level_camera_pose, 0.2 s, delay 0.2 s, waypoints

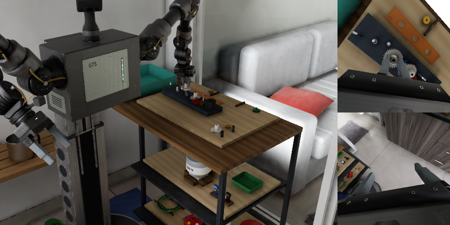R -312 576 936, 68 71 -18, -11 -15 -98, 110. L 104 820 2078, 13 95 29, 92 0 -39, 21. Base. Camera 943, 0 44 90, 100 0 0
R422644484568571482489485402110 L526705769513595529592500461021 B500500500

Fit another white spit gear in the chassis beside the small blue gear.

L526707769512595529592500461000
